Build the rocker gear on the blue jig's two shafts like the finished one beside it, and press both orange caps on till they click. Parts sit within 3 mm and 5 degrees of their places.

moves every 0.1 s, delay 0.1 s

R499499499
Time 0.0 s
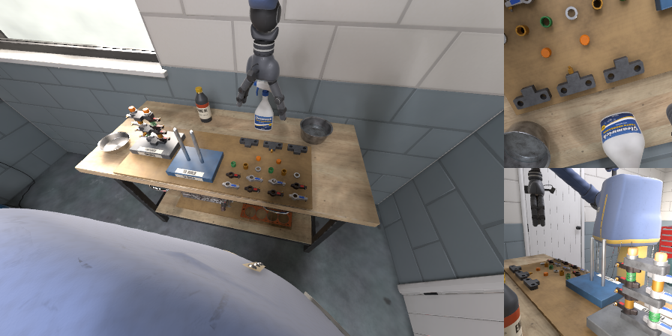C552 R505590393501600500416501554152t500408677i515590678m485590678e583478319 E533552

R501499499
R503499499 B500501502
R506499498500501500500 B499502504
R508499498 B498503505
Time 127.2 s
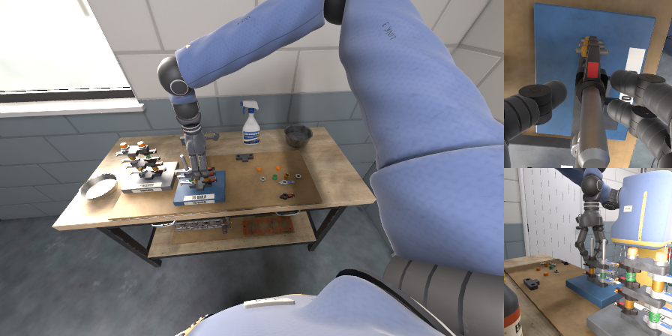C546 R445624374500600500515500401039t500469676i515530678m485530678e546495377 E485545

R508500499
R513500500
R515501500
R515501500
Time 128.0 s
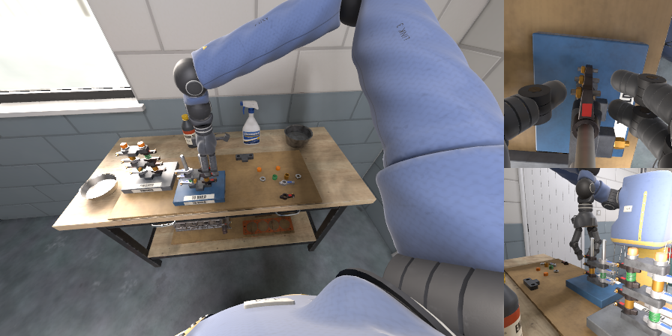C546 R455625375500600500513500401040t500469676i515530678m485531678e555496378 E485545

hold
hold
hold
R499492499
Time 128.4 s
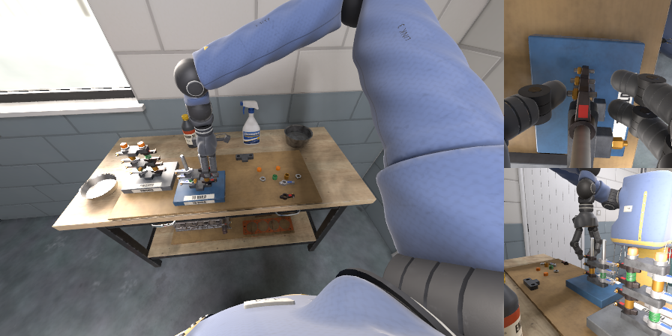C546 R455625374500600500510500401040t500468676i515530678m485531678e556496378 E485545

R501484501e504489495
R511478502e515486493
R523479503t500503500i500496500m500496500
R538492506t500504500
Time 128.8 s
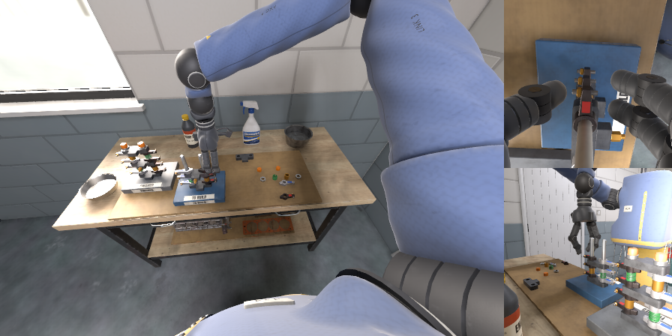C546 R459619375500600500510500401039t500469676i515530678m485531678e559492376 E485545

R548507509t500504500i500496500m500496500
R551516511t500504500i500496500m500496500e546512497
R549518511t500501500i500499500m500499500e544512496
R549518510t500504499i500496499m500496499e544514495
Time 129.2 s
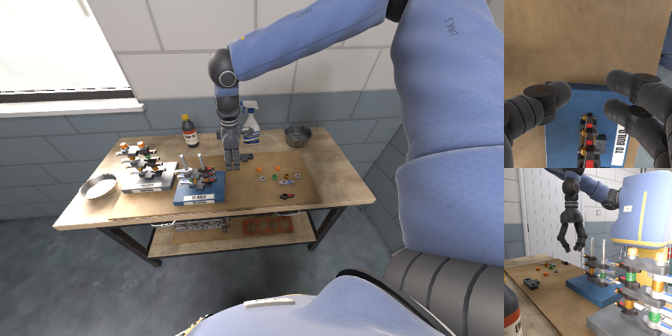C546 R479622379499600500510500401029t500474676i515525678m485526678e578493374 E485545

R549518510t500501500i500499500m500499500e545515493
R550518509t500505499i500496499m500496499e545517491
R550518510t500500501i500500501m500501500e545517490
R550519511t500504499i500497499m500497499e543517489
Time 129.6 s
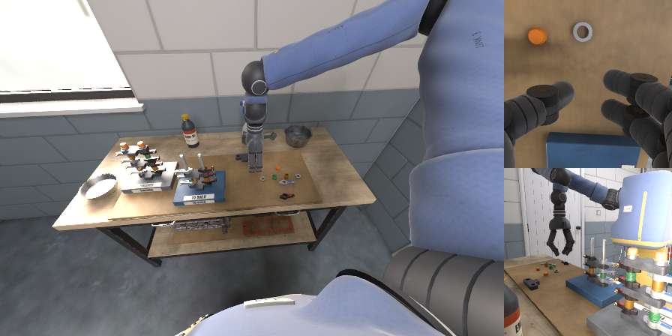C546 R501631384499600500510500401024t500477676i515522677m485523677e597499371 E485545

R548520510t500498501i500501501m500500501e540518488
R539524508m500500501
R529526506e527529496
R518521503e520532500
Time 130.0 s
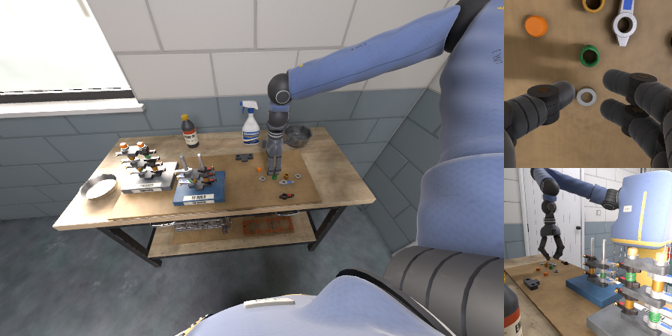C546 R520641389499600500510500401025t500476676i515523678m485523678e614507366 E485545

R509515501e512523501
R503507500e504512501
hold
hold
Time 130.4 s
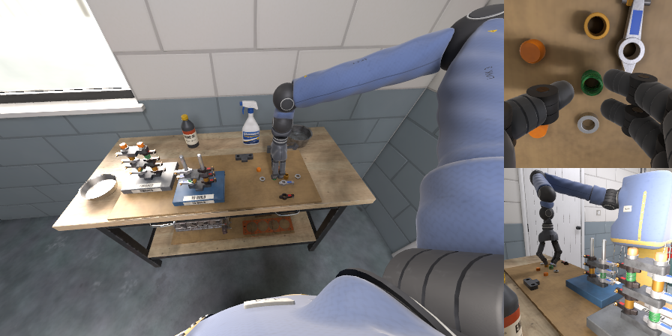C546 R524647390500600500510500401026t500475677i515523678m485524678e620516366 E485545

hold
R500503499
R500508499
R500510499
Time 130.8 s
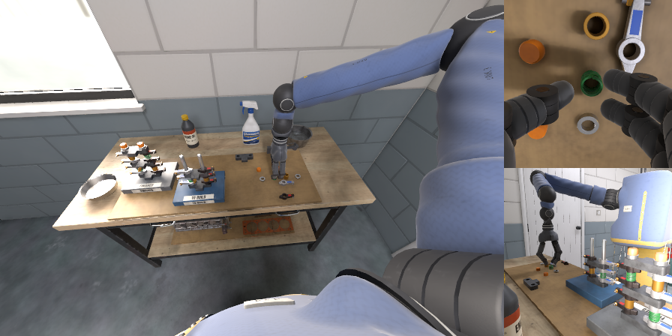C546 R524648390500600500510500401026t500475677i515523678m485524678e620517366 E485545

R499510499
R499509499
R499508498
hold
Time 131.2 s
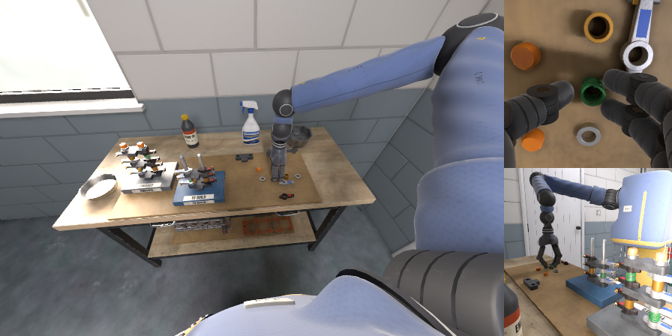C546 R524653390500600500510500401026t500475677i515523678m485524678e619520367 E485545

hold
Rt500504500i500495500m500496500
Rt500505500m500495500
Rt500505500i500495500m500495500
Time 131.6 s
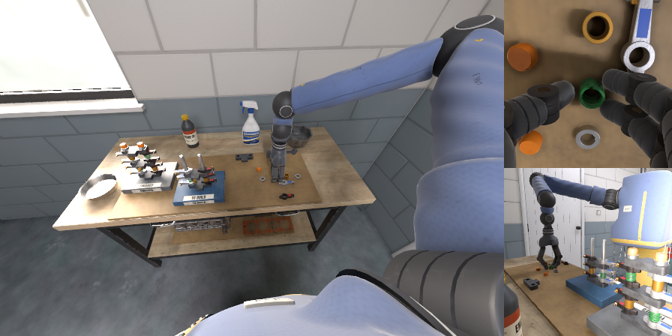C546 R524654390500600500510500401022t500477677i515521678m485522678e619521368 E485545

Rt500505500i500494500m500495500
Rt500501500i500499500m500499500
Rt500508497i500494498m500494498
Rt500516493i500489495m500488495
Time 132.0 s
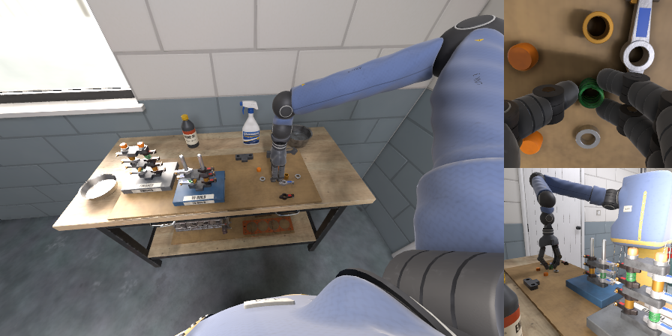C546 R524654390500600500510500401016t500480677i515518679m485519678e619521368 E485545

Rt500521490i500485493m500484493
R499499499i500486494m500483493
Rt500520491i500486494m500482493
Ri500486495
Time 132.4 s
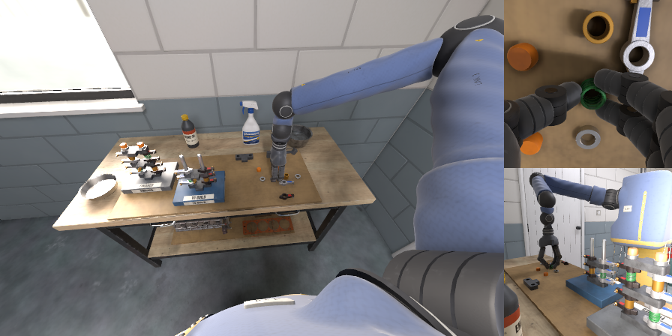C546 R524654390500600500510500401011t500483675i515515677m485518678e619521368 E485545

hold
hold
R499490499
R498480499e501489496
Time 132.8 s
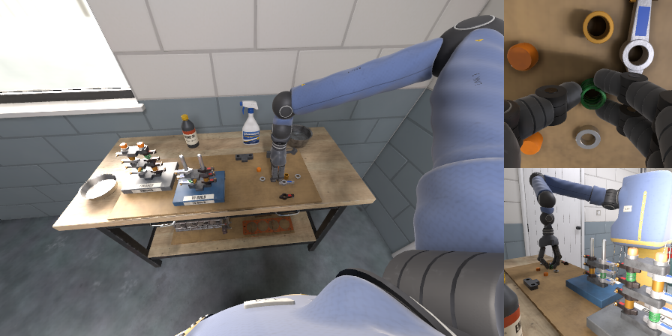C546 R524654390500600500510500401011t500483675i515515677m485518678e619521368 E485545

R493467497e499482495
R485458495e494478496
R470457493e481477503
R458461491e468478509
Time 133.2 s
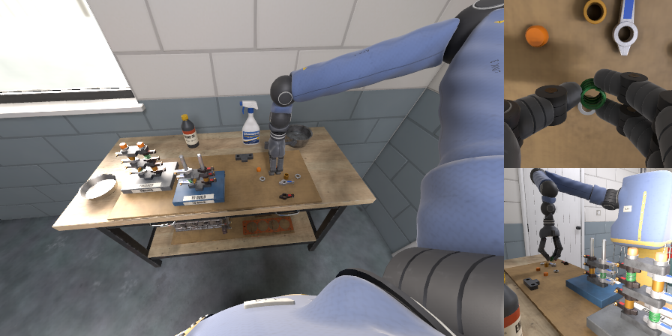C546 R519639389500600500510501401011t500483675i515515677m485518678e618513366 E485545

R450464490e462478511
R450465489e461479510
R451465488e461479508
R452465488e461479506
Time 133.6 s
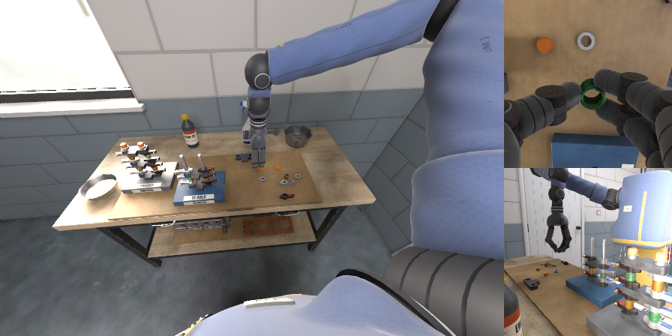C546 R499624385500600500510500401011t500483675i515515677m485518678e602502370 E485545

R451465488e461480504
R451465489e460479502
R450465489t500519492m500481493
R450466488e458479499
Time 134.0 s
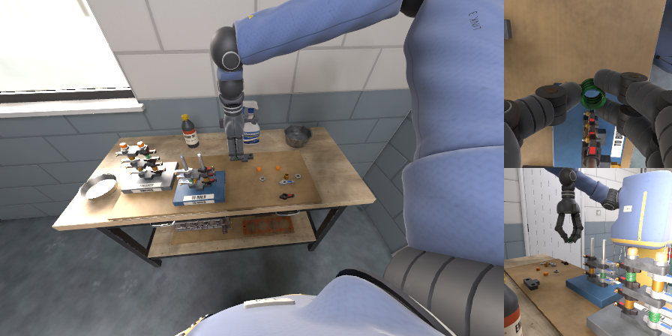C546 R478609380500600500510500401011t500483675i515515677m485518678e584491371 E485545

R448470488e452469491
R447475488e450472490
R448482488e454486496
R453488489e460496500
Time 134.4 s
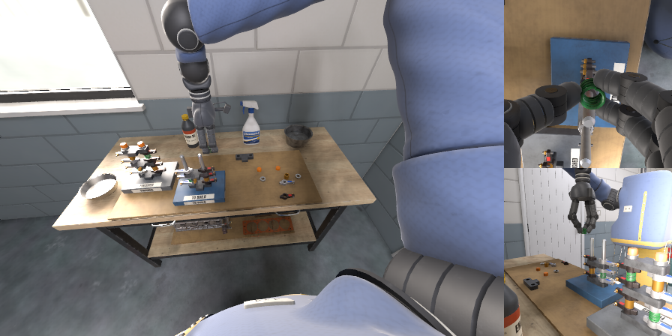C546 R456597376501600500510500400011t500483676i515514677m485518678e562479368 E485545

R466493492e470500501
R478497494e481502501
R489498496
Rt500518492i500488495m500482492
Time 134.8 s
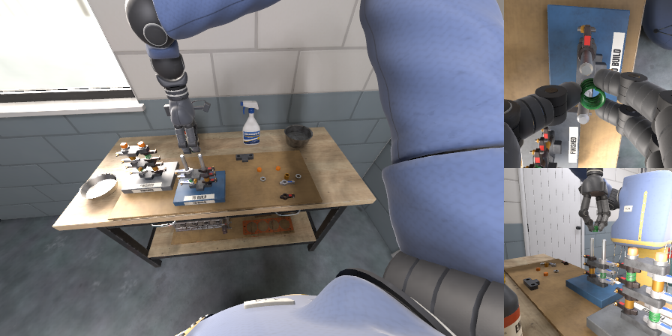C546 R443595373501600500510500401011t500483676i515514677m485518678e548477368 E485545

hold
hold
R504503502
R508507504
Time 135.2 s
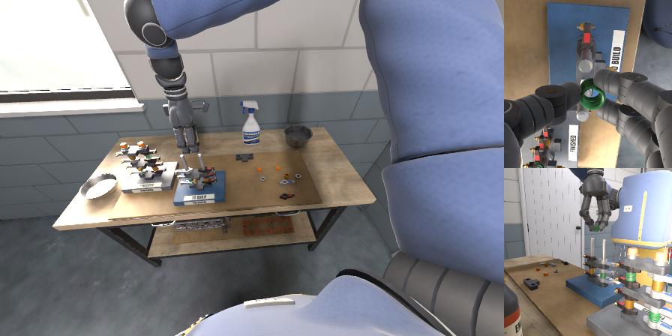C546 R442595373500600500510500401011t500483676i515514677m485518678e548477368 E485545

R509510504
R506511502
R502510500
R500509498
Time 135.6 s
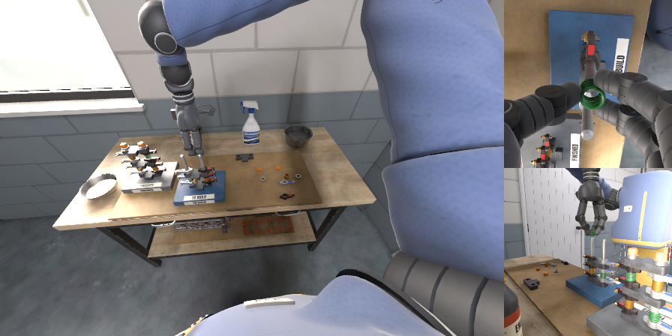C546 R446600375500600500510500401011t500483676i515514677m485518678e551480370 E485545

R499511498
R499515498
R500522499e496513507
R500527499t500519492i500487495m500481492e495515508
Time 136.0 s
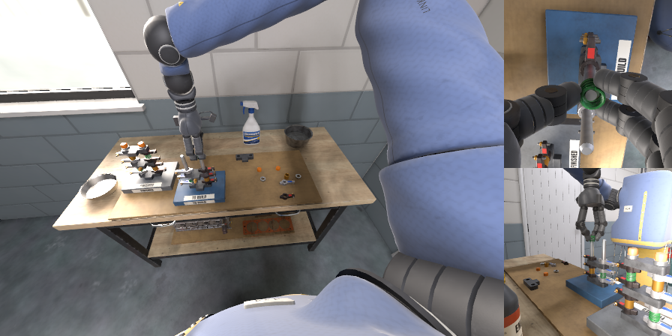C546 R446606375500600500510500401011t500483676i515514677m485518678e550483372 E485545

R499527498
R499523499
R499516499
R499511498t500514494i500491497m500486494
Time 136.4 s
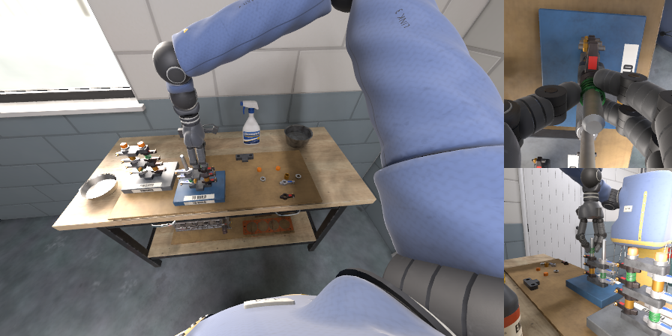C546 R446617375500600500510500401011t500483676i515514677m485518678e548489375 E485545

R500505498t500505498i500497499m500495498
Rt500499500i500501500m500501500
Rt500498500i500502500m500502500
Rt500497500i500503500m500503500
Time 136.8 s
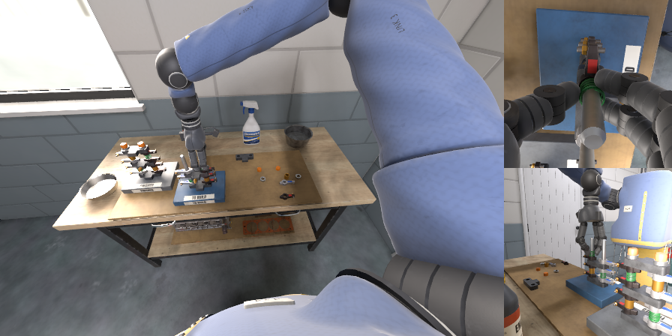C546 R446620375500600500510500401014t500481676i515516677m485519678e547492376 E485545

Rt500496500i500504500m500504500
Rt500496500i500507500m500504500
Rm500502500
Rt500498500
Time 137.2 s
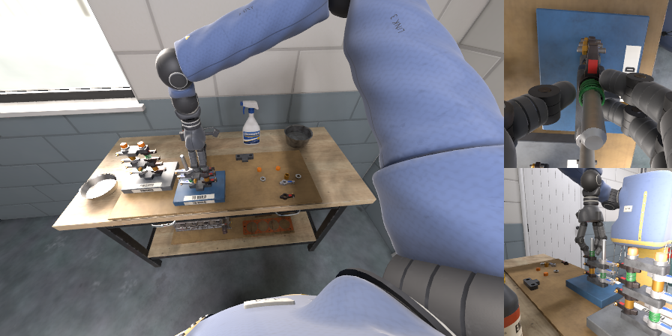C546 R446620375500600500510500401023t500477676i515521677m485523678e547492376 E485545

hold
hold
R499490498
R502482497
R517478498e521487494
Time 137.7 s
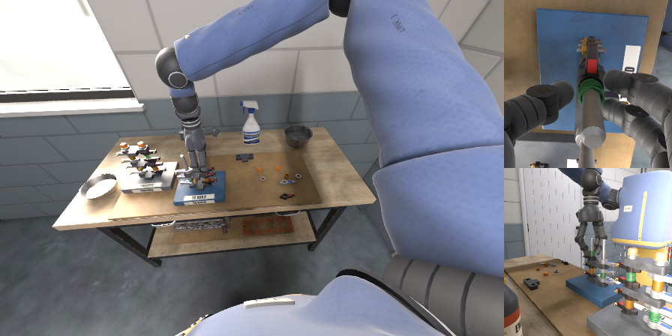C546 R446618374500600500510500401026t500475676i515523677m485524678e548491375 E485545

R535481501e537488493
R550490504e549496495
R557502507e554505497
R557512509e553511498
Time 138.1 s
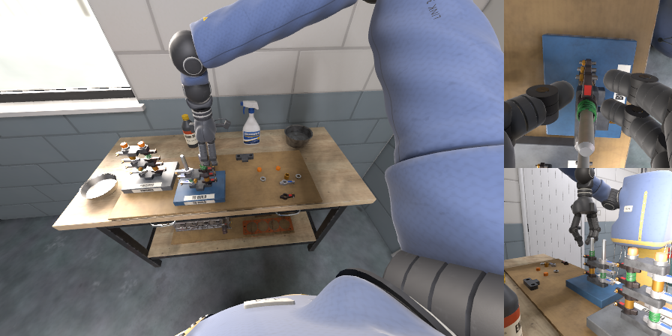C546 R460611376500600501510501401026t500475676i515523677m485524678e563486373 E485545

R555518510e550513497
R554520510e549516496
R554520510e549517494
R555520510e549518492
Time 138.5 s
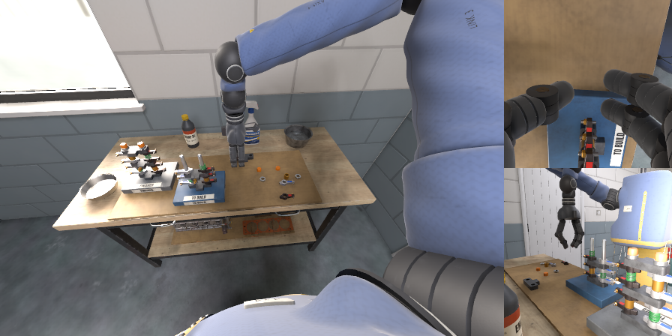C546 R484619380499600500510500401026t500475676i515523677m485524678e586491371 E485545

R556520510e550519490
R556520510e549520488
R555520510e546521486
R555520510e546520483
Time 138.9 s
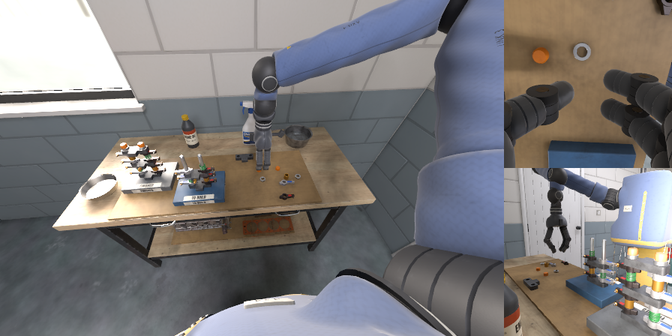C546 R509628385499600500510500401026t500475676i515523677m485524678e607499366 E485545

R553521510e545524483
R547525508e543537487
R538529506e534538491
R524525504
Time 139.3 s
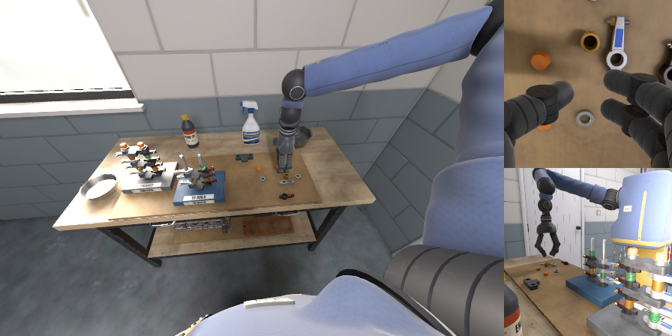C546 R532639390499600500510500401026t500475676i515523677m485524678e627510359 E485545

R511517502
R503508500
hold
hold
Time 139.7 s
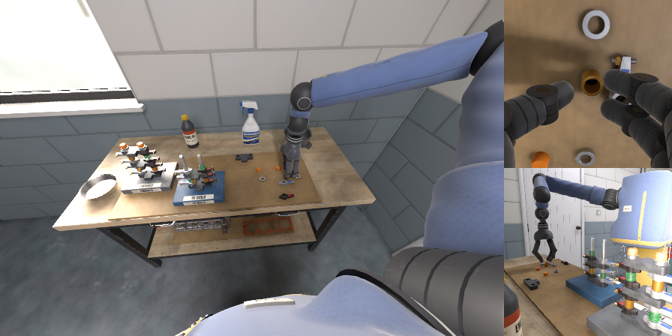C546 R539647391500600500510500401026t500475676i515523677m485524678e632518358 E485545

hold
hold
R499506499
R499512499
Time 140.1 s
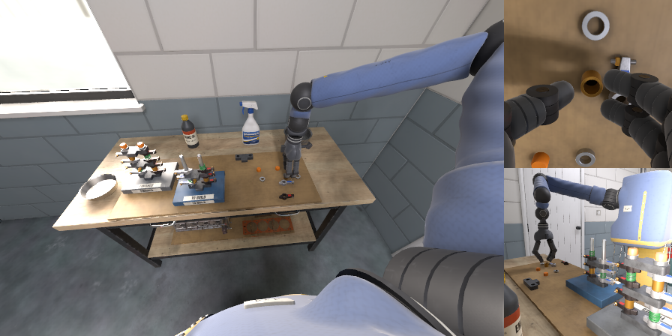C546 R539647392500600500510500401026t500475676i515523677m485524678e632518358 E485545

R499514499e502517503
R499513498e506524502
R500507498e504518501
hold
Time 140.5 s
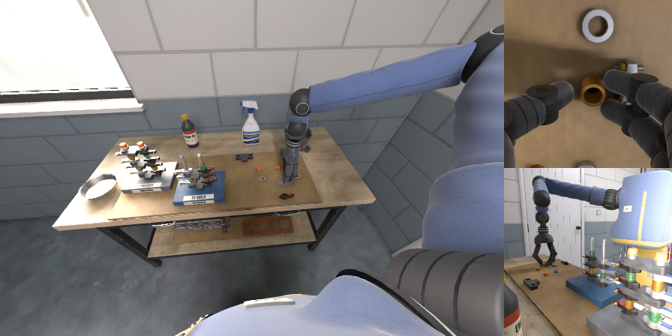C546 R539653391500600500510500401025t500475676i515523677m485523678e633524359 E485545

Ri500500501
Rt500503500i500498501m500497500
R499499499t500504500i500491500m500496500
Ri500495500m500496500
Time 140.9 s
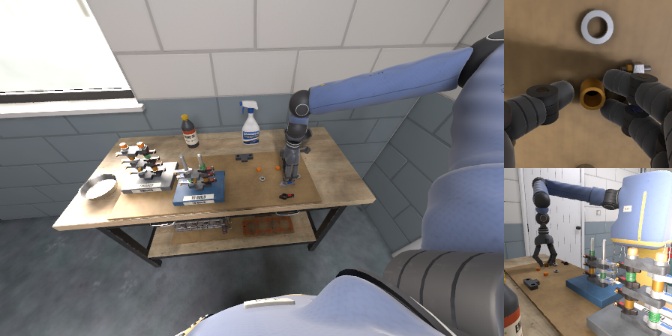C546 R539654391500600500510500401025t500476676i515523678m485523678e633525360 E485545

Rt500504500i500495500m500496500
Rt500504500i500497500m500496500
Rt500504500m500496500
Rt500503499i500497499m500497499
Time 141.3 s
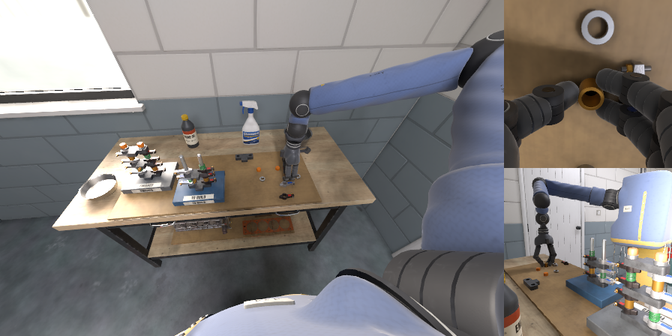C546 R539654392500600500510500401014t500481676i515516678m485518678e633525359 E485545

Rt500511495i500491496m500491496
Rt500518492i500485494m500486494
Rt500518492i500486494m500486494
Rt500518491i500486494m500485494
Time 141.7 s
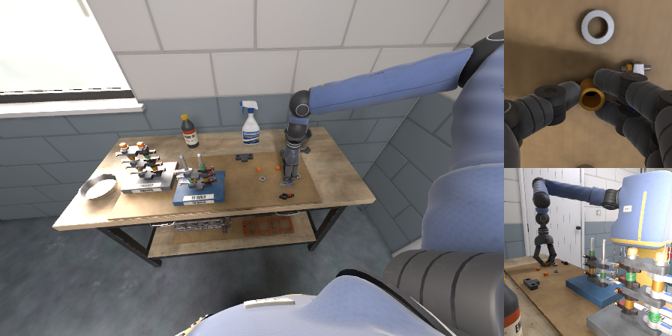C546 R539654392500600500510500401010t500483676i515514677m485517677e633525359 E485545

Rt500519491i500485494m500484493
Rt500514494i500489496m500487495
R499497499t500512495i500490496m500488496
R499490499
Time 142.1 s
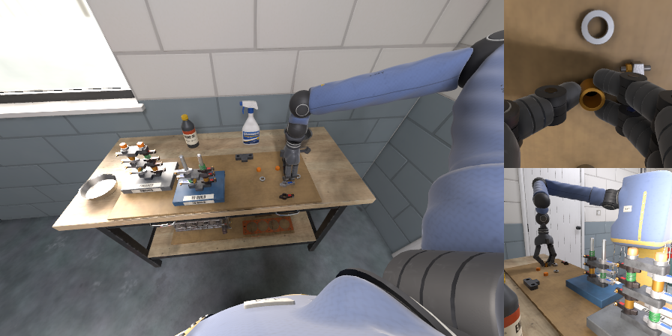C546 R539654392500600500510500401010t500483675i515514677m485517677e633525359 E485545

R498480498
R491467497
R482458495e492479500
R466458493t500514494m500487495e477476509
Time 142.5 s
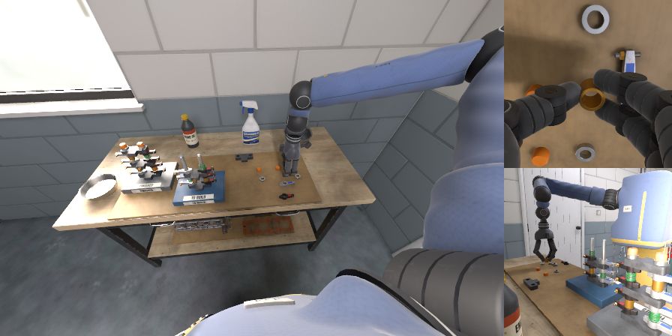C546 R536644391500600500510500401010t500483675i515514677m485517678e633522358 E485545

R453463491t500516493i500488495m500485494e466476516
R447467490t500518492i500486494m500484493e459479519
R447468490t500519492i500485494m500483493e459480517
R447468489e460478514
